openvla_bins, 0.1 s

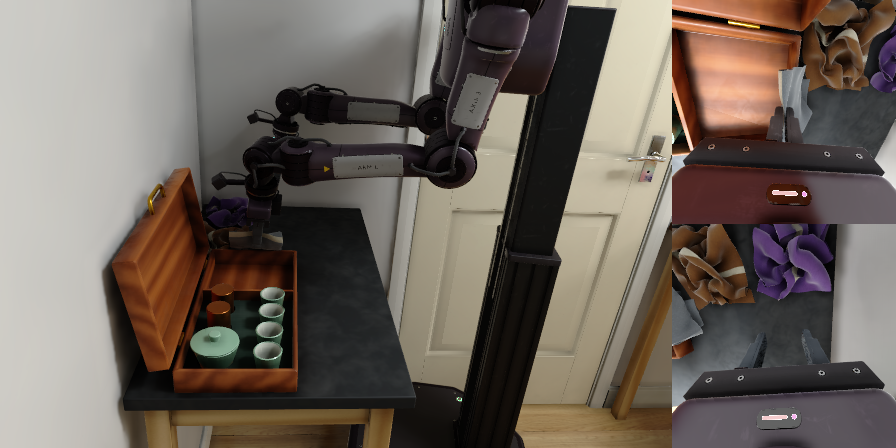R -163 -126 1382, -23 89 39, -8 -42 91, 50. L -176 30 1140, -16 78 60, -5 -62 78, 3. Base. Camera 600, 6 -91 -41

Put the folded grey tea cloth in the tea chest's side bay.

128 128 128 128 128 128 116 129 132 124 128 128 128 10 128 128 128
